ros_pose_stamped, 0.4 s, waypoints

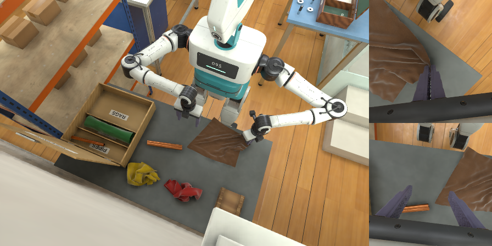R 372 -39 941, 0 0 -100, -4 100 0, 89. L 296 296 829, 0 0 -100, -75 66 0, 3. Base. Camera 798 172 1983, -36 -20 -91, -44 90 -2
right_pose: {position: {x: 0.3720, y: -0.0390, z: 0.9406}, orientation: {x: -0.022, y: 1.000, z: -0.001, w: 0.002}}
right_gripper: {position: 0.0891}
left_pose: {position: {x: 0.2955, y: 0.2964, z: 0.8294}, orientation: {x: 0.413, y: -0.911, z: -0.001, w: 0.001}}
left_gripper: {position: 0.0033}
base: {forward: 0.0000, left: 0.0000, turn_left: 0.000}

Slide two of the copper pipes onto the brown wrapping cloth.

right_pose: {position: {x: 0.3276, y: 0.0051, z: 0.9056}, orientation: {x: 0.051, y: 0.999, z: -0.003, w: 0.002}}
right_gripper: {position: 0.0762}
left_pose: {position: {x: 0.2955, y: 0.2967, z: 0.8292}, orientation: {x: 0.413, y: -0.911, z: -0.001, w: 0.001}}
left_gripper: {position: 0.0038}
